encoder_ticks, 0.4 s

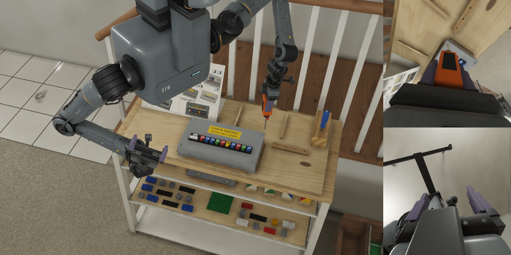R joints -43 23 -21 131 44 72 143, 240 -246 581, 38 0 92, 73 62 -30, 94. L joints 53 108 -104 134 -46 -17 -18, 127 431 270, -6 -9 -99, 83 -56 0, 46. Torso joints 714. Base. Camera 1075 -685 1625, -56 41 -72, 61 79 -3
1558,2307,1811,3534,2551,2872,3672,94,2648,3276,865,3572,1530,1859,1838,46,714,0,0,2048

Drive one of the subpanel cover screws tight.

1558,2307,1811,3533,2551,2872,3672,94,2642,3264,860,3577,1534,1847,1834,36,714,0,0,2048
